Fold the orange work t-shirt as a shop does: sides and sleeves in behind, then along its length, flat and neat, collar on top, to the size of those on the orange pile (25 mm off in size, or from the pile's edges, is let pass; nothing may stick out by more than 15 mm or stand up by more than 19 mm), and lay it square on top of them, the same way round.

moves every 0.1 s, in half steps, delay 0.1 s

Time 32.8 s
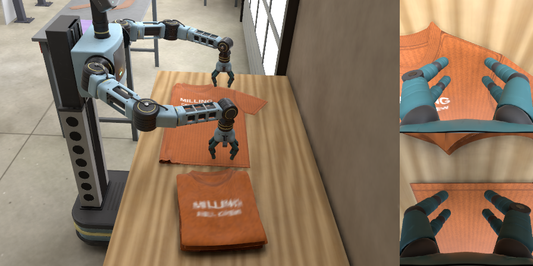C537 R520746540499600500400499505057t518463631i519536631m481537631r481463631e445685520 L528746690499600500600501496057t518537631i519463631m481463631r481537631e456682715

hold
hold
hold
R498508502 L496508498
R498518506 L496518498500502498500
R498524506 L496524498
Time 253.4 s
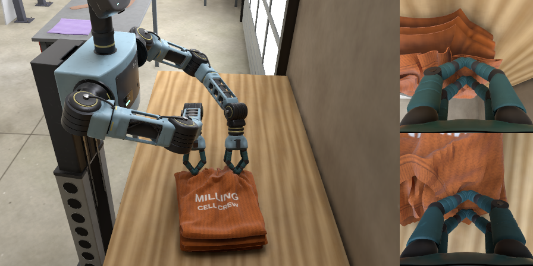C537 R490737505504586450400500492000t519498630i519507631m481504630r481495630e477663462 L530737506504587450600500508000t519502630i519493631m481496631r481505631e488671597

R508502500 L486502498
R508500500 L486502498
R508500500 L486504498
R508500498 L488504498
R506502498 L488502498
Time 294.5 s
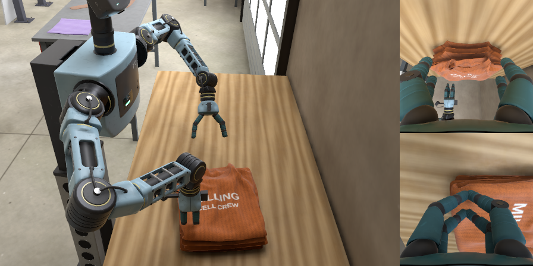C537 R486727438500600500492500600000t519498630i519507631m481504630r481495630e432654386 L504722542505576436600500508110t518563631i519437631m481437631r481563631e458648631

R494488538
R496492524
R498496512
hold
hold
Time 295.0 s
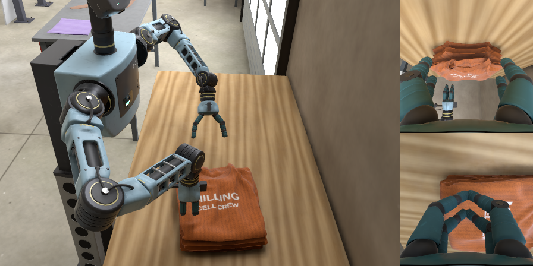C537 R485725445499600500492500600000t519498630i519507631m481504630r481495630e436655388 L504722542505576436600500508110t518563631i519437631m481437631r481563631e458648631

R498500500
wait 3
R498500500
hold
R498500502
hold
hold
R498500500
hold
R498500500 L496500498t500495500i500504500m500505500r500496500
R498498502 L492500496
R498498506 L488500492502500500500t500495500i500504500
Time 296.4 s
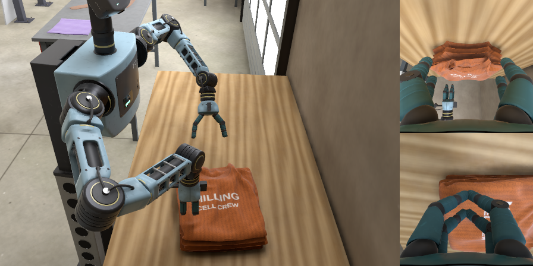C537 R485725445499600500492500600000t519498630i519507631m481504630r481495630e436656388 L504722542506576436600500508108t518562631i519438631m481438631r481562632e458648631

R498496508 L484498490t500495500i500504500m500504500r500496500
R498496512 L480498486504500500500t500495500i500504500m500504500
R496496514 L478500482504500500500t500495500i500504500m500504500r500496500
R496496518 L474500478504500500500t500495500i500504500m500504500
R496496518 L472502476504500500500t500495500i500504500m500504500r500497500
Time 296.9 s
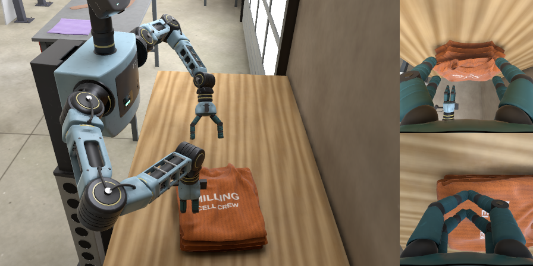C537 R485725447499600500492500600000t519498630i519507631m481504630r481495630e438656388 L501722539505578437600500508093t518554631i519444632m481445631r481556632e458648631

R496494520 L470502474506502500500t500495500m500504499r500497499
R496494520 L470502472t500495500i500504500m500504500
R498494520 L472504472506500500500t500495500m500505500r500497500
R498494522 L474504472506500502500t500495500i500504500m500505500r500495500
R496494522 L476504472t500495500i500504500m500505500r500495500
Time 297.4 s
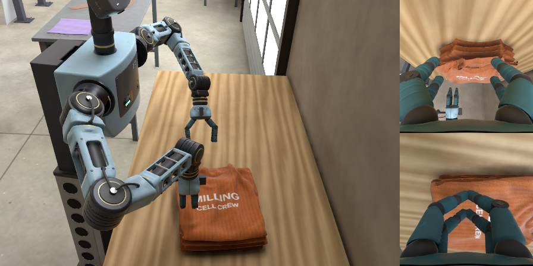C537 R485724451499600500492500600000t518498630i519507631m481504630r481495630e440657390 L496723534505580440600500508081t518547631i519449632m481450631r481552631e460651630

R496494522 L478504472506500500500t500495500m500505500
R496494520 L478504470t500495500i500504500m500505500r500495500
R496494520 L480504470506500500500t500495500i500504500m500505500r500495500
R496494520 L482506470t500495500m500505500r500495500e522524482
R496494520 L484506470506500500500t500495500i500504500m500505500r500495500
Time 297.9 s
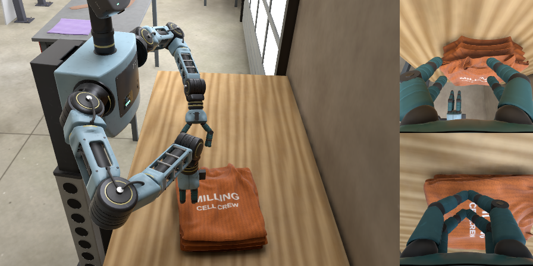C537 R484723455499600500492500600000t519498630i519507631m481504630r481495630e443658392 L492724528505582443600500508069t518539631i519454631m481457631r481546631e463656627

R498494522e518500508 L486508470506500500500t500495500i500504500m500505500r500495500
R498494520 L488510470506500500500t500495500i500504500m500505500r500495500
R498494520 L488512470t500495500i500504500m500505500r500495500
R496494522 L488512468504500500500t500495500i500504500m500505500r500495500
R496494520 L488514468504500500500t500495500i500504500m500505500r500495500
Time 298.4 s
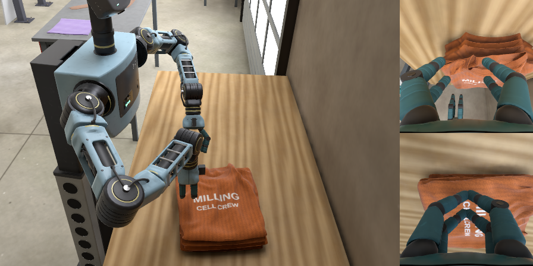C537 R484722459499600500492500600000t519498630i519507631m481504630r481495630e447659393 L489726522504584446600500508056t518532631i519459631m481464631r481539631e467662623

R496494520 L490514470506500500500t500495500i500504500m500505500r500495500
R498494518 L492514472t500495500i500505500m500505500r500495500
R498496516 L494514476504500500500t500495500m500505500r500495500
R498496512 L494512482504500500500t500495500i500505500m500505500r500495500
R496496510 L494510486t500495500i500505500m500505500r500495500
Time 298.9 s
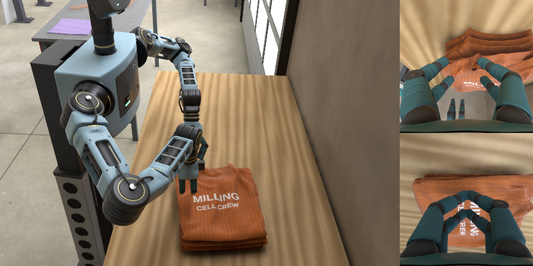C537 R484721463499600500492500600000t519498630i519507631m481504630r481495630e449660396 L488729516504586449600500508043t518525631i519465632m481470631r481532631e471669617

L496506490t500495500i500505500m500505500r500495500
Lt500495500i500505500m500505500r500495500
L498500498t500495500i500506500m500505500r500495500
Lt500495500i500506500m500505500r500495500
Lt500495500i500506500m500505500r500495500
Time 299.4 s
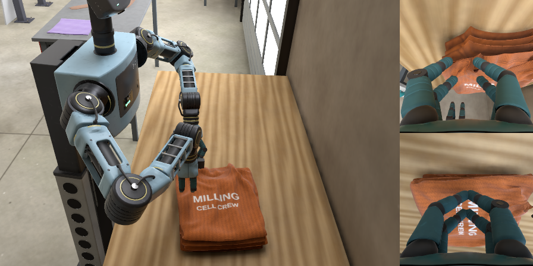C537 R484720465499600500492500600000t519498630i519507631m481504630r481495630e450660396 L488731514504587450600500508029t518517631i519471632m481477631r481526631e472671615

Lt500495500i500506500m500505500r500495500
Lt500495500i500506500m500505500r500495500
Lt500495500i500506500m500505500r500495500
Lt500495500i500506500m500505500r500495500
Lt500495500i500506500m500505500r500495500
